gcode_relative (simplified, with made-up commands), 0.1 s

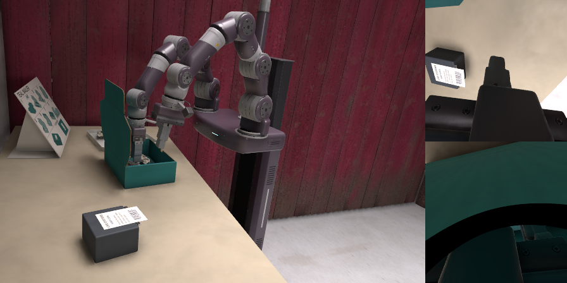R 470 13 81, 1 0 -100, 0 -100 0, 58. L 465 246 210, 21 -1 -98, -98 1 -21, 0. Base. Camera 859 1165 551, -51 -80 -30, -86 50 11

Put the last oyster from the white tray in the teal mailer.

T1 G91 G1 X-6.0 Y-14.9 Z10.5 A0.0 B-0.1 C-4.0 S72.4
T2 G91 G1 X0.0 Y0.0 Z0.0 A0.0 B0.0 C0.0 S0.1
